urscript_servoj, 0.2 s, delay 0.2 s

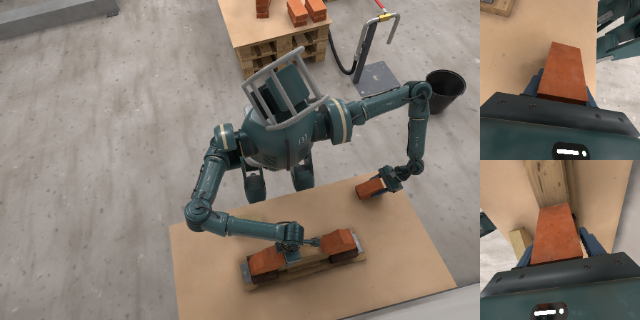R joints 106 25 -101 97 -78 91 -22, 452 -92 221, 0 -11 -99, 100 4 0, 72. L joints 44 102 -91 109 -37 53 -122, 226 373 38, 1 -71 -70, -100 -1 0, 54. Torso joints 377. Base. Camera 679 -173 1338, -50 0 -86, 19 97 -12
servoj([1.8539, 0.4375, -1.7556, 1.6870, -1.3636, 1.5851, -0.3899]) # right
rq_move(88) # right
servoj([0.7687, 1.7760, -1.5851, 1.8953, -0.6422, 0.9299, -2.1322]) # left
rq_move(130) # left
set_torso([0.377])
set_base([0.000, 0.000, 0.0000])

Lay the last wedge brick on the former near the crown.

servoj([1.8842, 0.4349, -1.7312, 1.6728, -1.3334, 1.6220, -0.3980]) # right
rq_move(63) # right
servoj([0.7876, 1.8526, -1.5018, 1.9652, -0.6690, 0.9839, -2.0442]) # left
rq_move(153) # left
set_base([0.000, 0.000, 0.0001])
